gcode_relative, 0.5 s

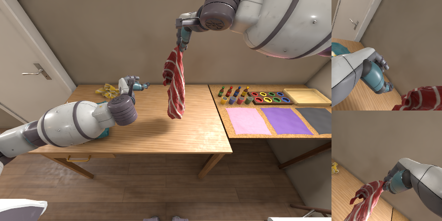R 671 -72 1331, 36 7 -93, 91 20 37, 0, tips 22 53 154, 32 66 156, 6 60 154. L 628 126 1174, 78 -52 -34, -55 -84 1, 50, tips 21 -22 153, 30 -93 155, 6 -93 154. Base. Head 0 49. Camera 106 0 1546, 66 0 -75, 0 -100 0

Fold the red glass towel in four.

T1 G91 G1 X-0.1 Y0.0 Z0.5
T2 G91 G1 X-13.0 Y-36.3 Z-3.7 A2.0 B3.0 C-2.1 S50.4
